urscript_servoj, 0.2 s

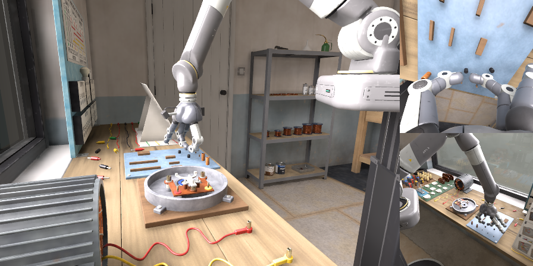R joints -7 47 -13 107 11 33 17, 576 -31 30, 0 0 -100, 71 -70 0, 11, tips 0 -19 158, 30 125 157, 0 16 160, -30 125 157. Torso joints 902. Base. Camera 339 792 286, 23 -95 -22, -97 -23 0
servoj([-0.1270, 0.8182, -0.2272, 1.8695, 0.1999, 0.5758, 0.2916])
rq_move(237)
set_thumb([0.000, -0.019, 0.158])
set_index([0.030, 0.125, 0.157])
set_middle([0.000, 0.016, 0.160])
set_ring([-0.030, 0.125, 0.157])
set_torso([0.902])
set_base([0.000, 0.000, 0.0000])

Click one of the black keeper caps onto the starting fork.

servoj([-0.1187, 0.8444, -0.2173, 1.8618, 0.2124, 0.5517, 0.2923])
set_thumb([0.000, -0.019, 0.157])
